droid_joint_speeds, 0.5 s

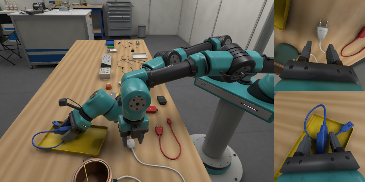R joints 0 85 33 -81 19 -112, 1021 -218 830, 81 -13 -57, -16 -99 1, 56. L joints -20 80 30 -20 74 96, 840 -11 867, 5 -2 -100, -94 34 -5, 45. Camera 1054 299 1324, -50 -67 -55, -81 59 2

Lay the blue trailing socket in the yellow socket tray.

[0.00, -0.02, 0.02, 0.00, 0.00, 0.00, 0.86, 0.00, 0.00, 0.00, 0.00, 0.00, 0.00, 0.52]
